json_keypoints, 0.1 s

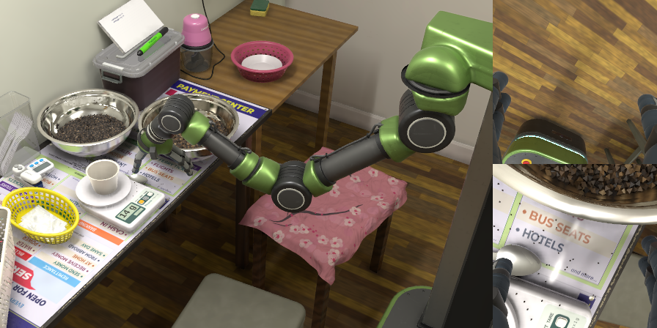R 250 -842 790, -26 -7 -96, -48 87 6, 126, tips 0 -75 146, 12 74 147, -12 74 147. L 718 221 561, 3 -1 -100, 45 -89 2, 126, tips 0 75 145, 12 -74 147, -12 -74 147. Camera 1275 26 1881, -67 -40 -63, -52 85 1
{"right": {"points": [280.7, -833.6, 905.6, 285.2, -905.9, 785.3, 214.7, -778.3, 794.5], "thumb": [0.0, -74.9, 145.9], "index": [11.5, 74.2, 146.8], "middle": [-11.5, 73.6, 146.7]}, "left": {"points": [713.8, 222.1, 681.0, 750.8, 155.9, 562.7, 684.9, 286.2, 559.3], "thumb": [0.0, 75.2, 145.4], "index": [11.5, -74.1, 146.5], "middle": [-11.5, -74.1, 146.5]}}

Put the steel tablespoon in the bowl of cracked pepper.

{"right": {"points": [281.5, -834.5, 898.1, 286.1, -906.8, 777.8, 215.6, -779.2, 787.1], "thumb": [0.0, -75.1, 145.8], "index": [11.5, 74.3, 146.7], "middle": [-11.5, 74.1, 147.1]}, "left": {"points": [713.7, 222.4, 680.8, 750.9, 156.0, 562.7, 685.0, 286.3, 559.1]}}
